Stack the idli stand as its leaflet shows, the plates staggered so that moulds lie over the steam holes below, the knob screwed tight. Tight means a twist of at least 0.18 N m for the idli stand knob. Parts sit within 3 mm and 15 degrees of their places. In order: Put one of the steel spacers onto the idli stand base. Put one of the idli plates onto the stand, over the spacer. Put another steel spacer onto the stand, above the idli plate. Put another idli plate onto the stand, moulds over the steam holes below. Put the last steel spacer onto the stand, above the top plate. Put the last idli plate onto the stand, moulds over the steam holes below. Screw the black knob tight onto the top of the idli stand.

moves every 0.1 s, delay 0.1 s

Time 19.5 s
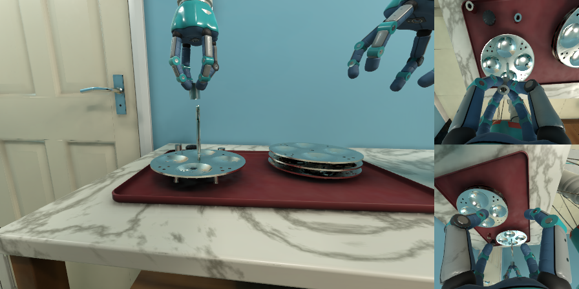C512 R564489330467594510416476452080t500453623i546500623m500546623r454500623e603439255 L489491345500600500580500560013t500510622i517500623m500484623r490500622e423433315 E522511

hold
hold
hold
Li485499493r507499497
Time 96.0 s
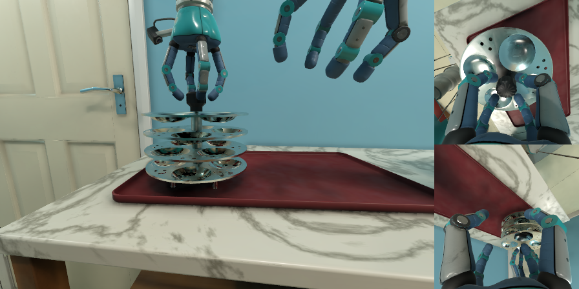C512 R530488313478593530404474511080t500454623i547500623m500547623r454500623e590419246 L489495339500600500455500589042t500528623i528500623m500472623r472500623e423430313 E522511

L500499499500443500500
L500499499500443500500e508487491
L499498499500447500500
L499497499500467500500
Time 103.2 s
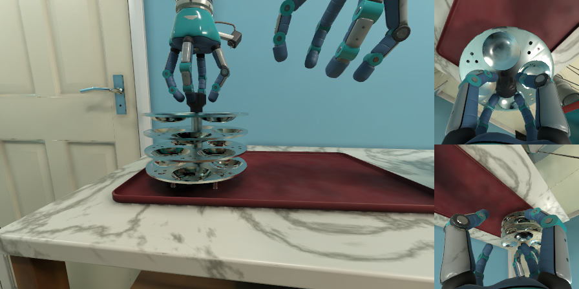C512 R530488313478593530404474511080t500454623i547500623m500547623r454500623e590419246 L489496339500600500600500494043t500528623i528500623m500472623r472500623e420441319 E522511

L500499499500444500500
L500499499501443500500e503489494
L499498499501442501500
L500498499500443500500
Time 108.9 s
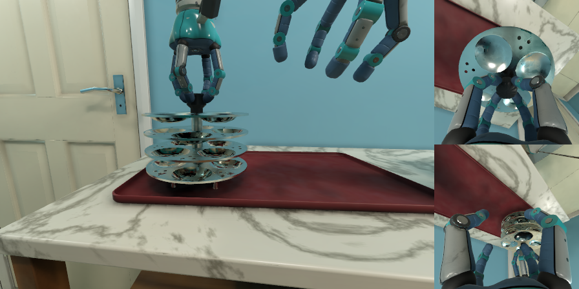C511 R530487313478593530404474511080t500454623i547500623m500547623r454500623e590419246 L489496339500600500449500414026t500519622i519500622m500480622r480500622e419449323 E522511

L500503498500535501500
hold
hold
hold
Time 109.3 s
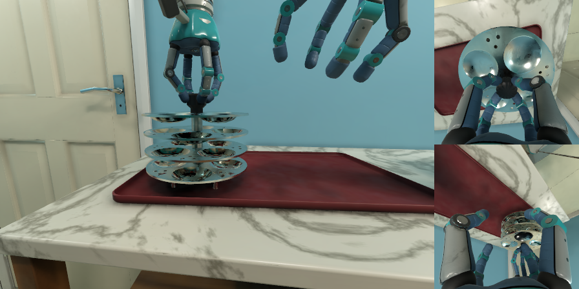C512 R530488313478593530404474511080t500454623i547500623m500547623r454500623e590419246 L489496339500600500413500451026t500519622i519500622m500480622r480500622e420452324 E522511

L500501498t500482491i475500486m500525486r525500486
L500499498t500501500i499500500m500501500r501500500
L500499499t500501500i501500500m500499500r499500500
L500498499500498500500t500502500i502500500m500498500r498500500
L500499499500486500500t500503500i503500500m500497500r498500500
L500499499500472500500t500505500i506500500m500495500r496500500e499495498
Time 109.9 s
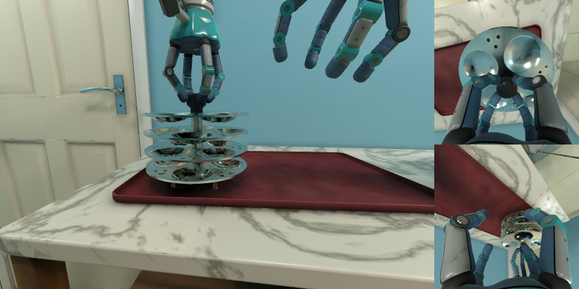C512 R530488313478593530404474511080t500454623i547500623m500547623r454500623e590419246 L489496339500600500413500450031t500522623i522500623m500478623r477500623e420452324 E522511

L500498499500459500500m500495500r495500500
L499498499500450500500t500503500r497500500
L499499499501446500500r498500500e499490496
L499499499501444500500
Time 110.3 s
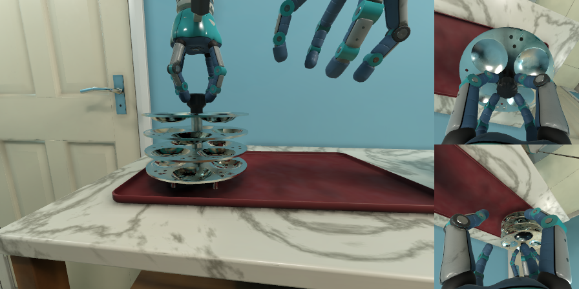C512 R530487313478593530404474511080t500454623i547500623m500547623r454500623e590419246 L489496339500600500452500412041t500527623i527500623m500473623r473500623e420449323 E522511

L500498499500445500500
L500499499500445500500
L500499500500445500500
L500498499500445500500e500491496
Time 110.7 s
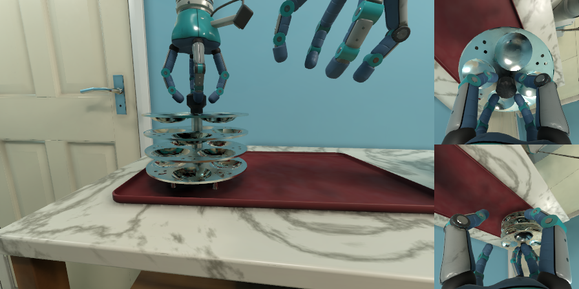C512 R530488313478593530404474511080t500454623i547500623m500547623r454500623e590419246 L489496339500600500541500409042t500528623i528500623m500472623r472500623e420446321 E522511

L499498499501444500500
L499498499501445500500
L500499499500445500500e501492496
L500499499500444500500
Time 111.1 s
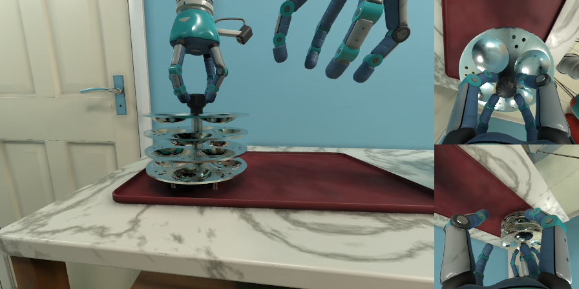C512 R530488313478593530404474511080t500454623i547500623m500547623r454500623e590419246 L489496339500600500590500457042t500528623i528500623m500472623r472500623e420443320 E522511

L500498499501444500500
L499498499500445500500e501490495
L499499499500444500500
L500498500501445500500
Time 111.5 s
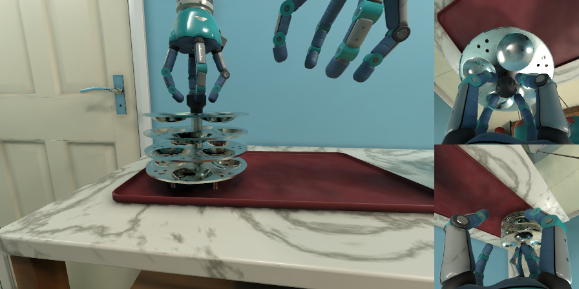C512 R530487313478593530404474511080t500454623i547500623m500547623r454500623e590419246 L489496339500600500593500537042t500528623i528500623m500472623r472500623e421439318 E522511

L500499499501444500500
L500498499500445500500e503489494
L500499499500445500500
L500498499500445500500
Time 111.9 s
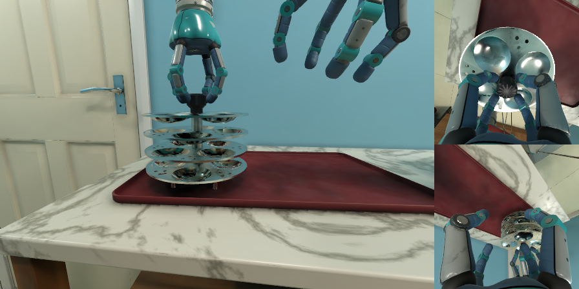C512 R530488313478593530404474511080t500454623i547500623m500547623r454500623e590419246 L489496339500600500538500593042t500528623i528500623m500472623r472500623e422435316 E522511

L500499499500445500500
L499498500500448500500
L499498499500468500500
L500498499501488500500
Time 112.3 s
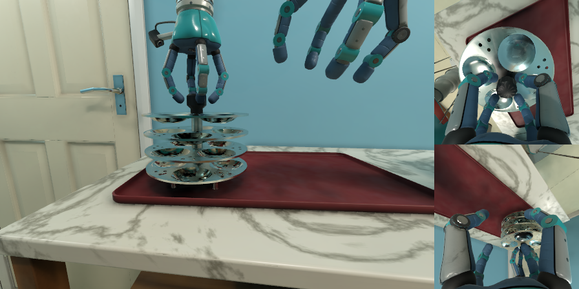C512 R530488313478593530404474511080t500454623i547500623m500547623r454500623e590419246 L489496339500600500460500592042t500528623i528500623m500472623r472500623e423431314 E522511

hold
L499499499500500500500
L499499499t500496500i496500500m500504500r504500500
L500498499i495500500
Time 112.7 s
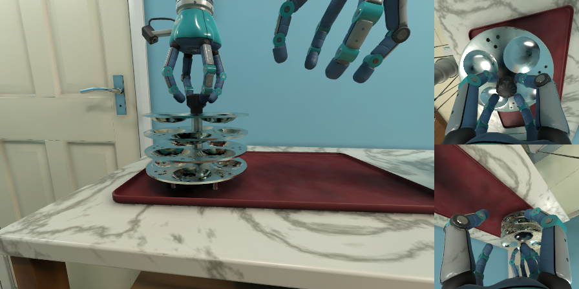C512 R530488313478593530404474511080t500454623i547500623m500547623r454500623e590419246 L489496339500600500450500587042t500528623i528500623m500472623r472500623e423430313 E522511

Lt500496500m500504500r504500500
L501498499t500496500i495500500m500504500r504500500
Lt500496500i495500500m500504500r504500500
L500499499500501500500t500501500i499500500m500504500r504500500
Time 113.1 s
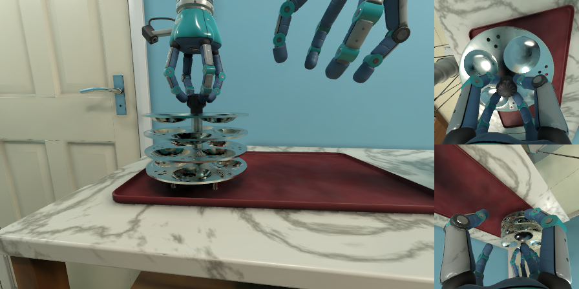C512 R530488313478593530404474511080t500454623i547500623m500547623r454500623e590419246 L490496339500600500450500587033t500523623i523500623m500476623r476500623e423430313 E522511

Lt500501500m500505500r505500500
Lt500493497i490500496m500508497r508500497
Lt500480491i472500485m500525486r525500486
Lt500474485i464500476m500533477r533500477
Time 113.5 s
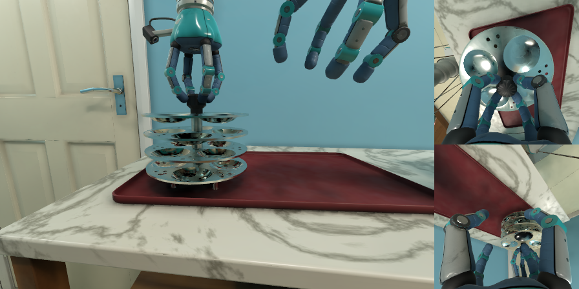C512 R530488313478593530404474511080t500454623i547500623m500547623r454500623e590419246 L490496339500600500451500587030t500523623i523500623m500480623r479500623e423430313 E522511

Lt500476486i466500477
L500498499500503500500e501498498
L500500499500514500500
L500501499500528500500
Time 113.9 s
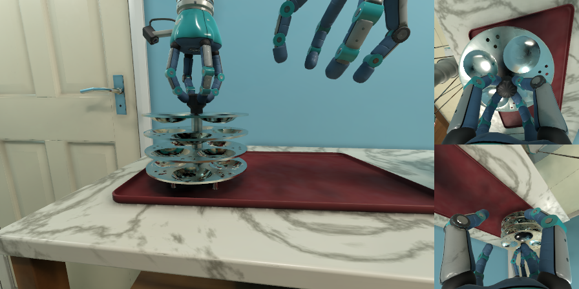C512 R530488313478593530404474511080t500454623i547500623m500547623r454500623e590419246 L490496339500600500452500588027t500521622i521500623m500481622r481500622e424430313 E522511

L499502499500543500500t500475485i465500475m500533476r533500476
L499504499500553500500t500472482i462500471m500536472r536500472
L499505499500557500500t500470479i459500466m500539467r539500467e496511507
L499506499499559500500t500469478i458500464m500540465r540500466e497510506
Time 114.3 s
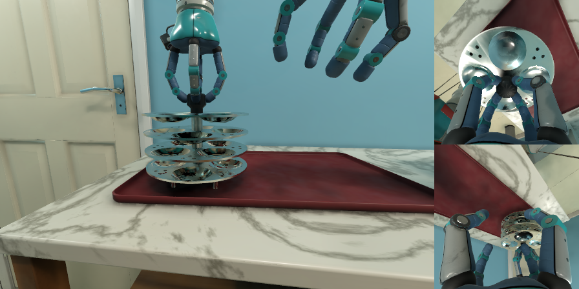C511 R530487313478593530404474511080t500454623i547500623m500547623r454500623e590419246 L489496339500600501507499600026t500521622i520500622m500481622r481500622e422433315 E522511

L499507499499559500500m500540466
L499508499499559500500
L499509499499559501500
L499509500499559501500
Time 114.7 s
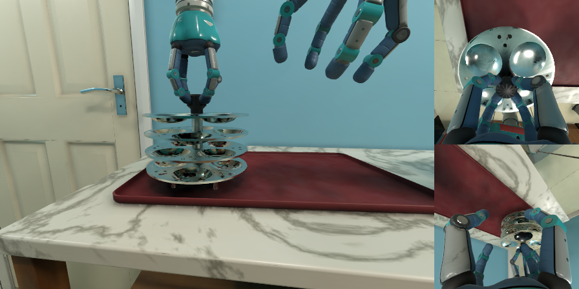C511 R530488313478593530404474511080t500454623i547500623m500547623r454500623e590419246 L489497339501600501580499560026t500520622i520500622m500481622r481500622e421438318 E522511

L500509500499559501500e499512506
L500509500499559500500e499510505
L500509500499559501500
L500509500499557501500
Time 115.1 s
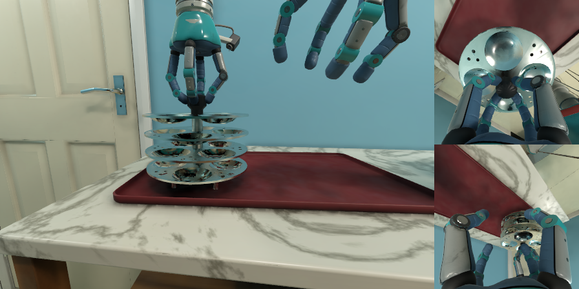C511 R530488313478593531404474511080t500454623i547500623m500547623r454500623e590419246 L489497339501600501598500479026t500520622i520500622m500481622r481500621e420442320 E522511

L500509500499549501500
L500509500499541500500
L500509500499536501500e501507503
L501508500499535501500
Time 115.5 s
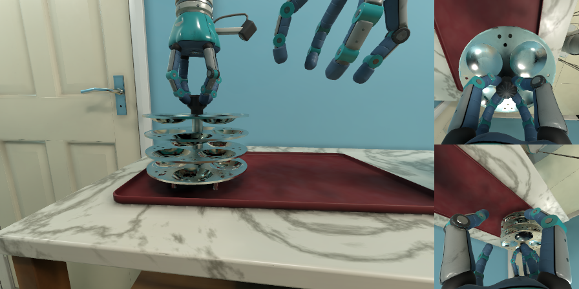C511 R530488313478593530404474511080t500454623i547500623m500547623r454500623e590419247 L489497340501600501559500420026t500520622i520500622m500481622r481500621e419445321 E522511

L501508499500535501500
L500509499500535501500
L499509499499535501500
L499508499499532501500
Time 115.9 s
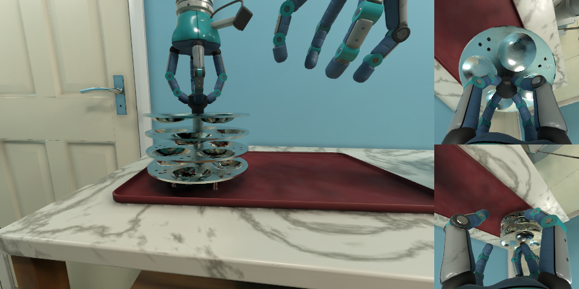C511 R530488313478593530404474511080t500454623i547500623m500547623r454500623e590419246 L489497340501600501514501401026t500520622i520500622m500481622r481500621e419447322 E522511

L499508499499521501500
L499509499499509501500
hold
hold
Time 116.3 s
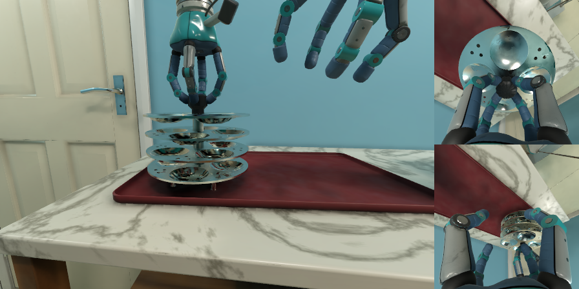C511 R530487313478593530404474511080t500454623i547500623m500547623r454500623e590419246 L490497340501600500484500401026t500520622i520500622m500481622r481500622e419449323 E522511

L499506499t500483491i475500486m500524486r524500486
L499503499500502501500t500499500i499500500m500501500r501500500
L499499499t500501500i501500500m500499500r499500500
L499496499t500502500i502500500m500498500r498500500
L499490499t500503500i502500500m500498500r497500500e501492497
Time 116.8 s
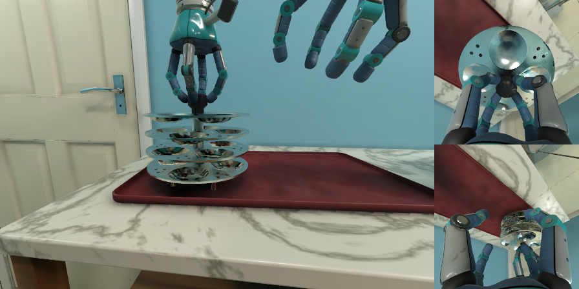C512 R530488313478593530404474511080t500454623i547500623m500547623r454500623e590419246 L489496339500600500483500401031t500523622i523500623m500478622r479500622e420448322 E522511

L499483499t500508500i507500500m500491500r491500500e501490496
L497474498t500517500i518500499m500482500r483500500
L492468497i517500500m500483501r483500501
L478466494t500510500i511500500
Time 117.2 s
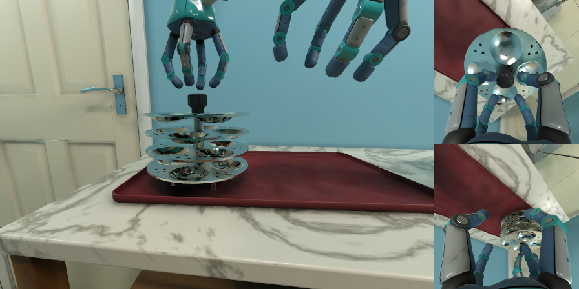C512 R530487313478593530404474511080t500454623i547500623m500547623r454500623e590419246 L489488339500600500482500402055t500535623i534500623m500467623r467500622e420445321 E522511

L466468491m500494500
L461474490
L465481491
L474487493r499500500
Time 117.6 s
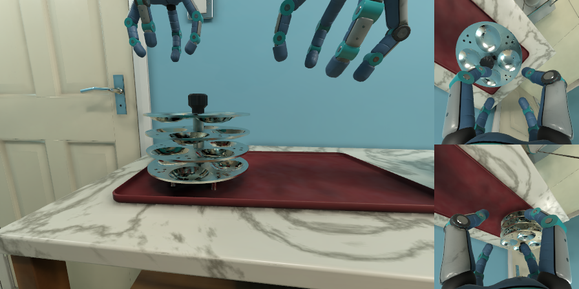C511 R530487313478593530404474511080t500454623i547500623m500547623r454500623e590419246 L475477336500600500483500402069t500541623i541500623m500459623r459500623e410441316 E522511

L482490494
L491494497
hold
hold
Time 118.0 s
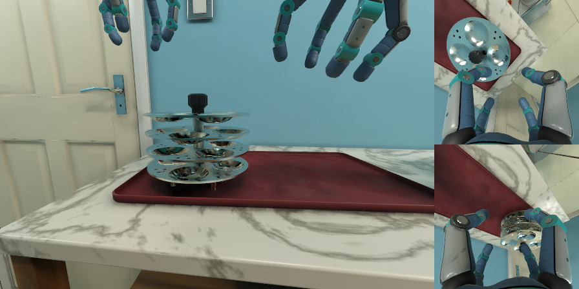C511 R530487313478593530404474511080t500454623i547500623m500547623r454500623e590419246 L469473334500600500482500402070t500541623i541500623m500458623r459500623e403440313 E522511

hold
hold
L499499499
hold
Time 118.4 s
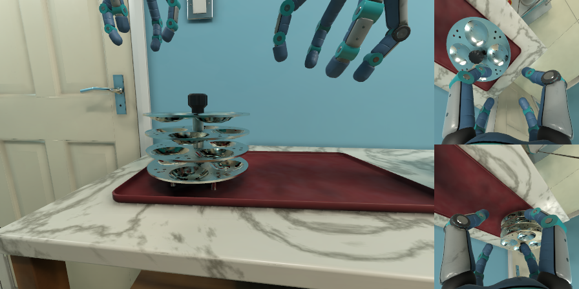C512 R530487313478593530404474511080t500454623i547500623m500547623r454500623e590419246 L469473334500600500482500402070t500541623i541500623m500458623r459500623e403441313 E522511

hold
hold
L500499499
hold
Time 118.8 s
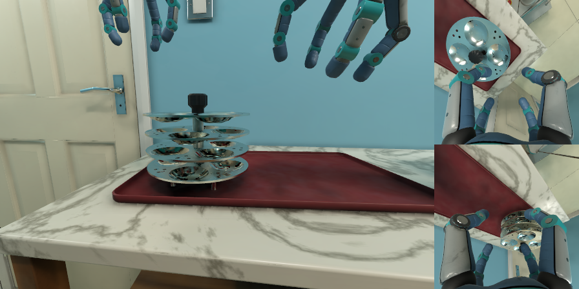C512 R530487313478593530404474511080t500454623i547500623m500547623r454500623e590419246 L468474334500600500482500402070t500541623i541500623m500458623r459500623e403441313 E522511

done
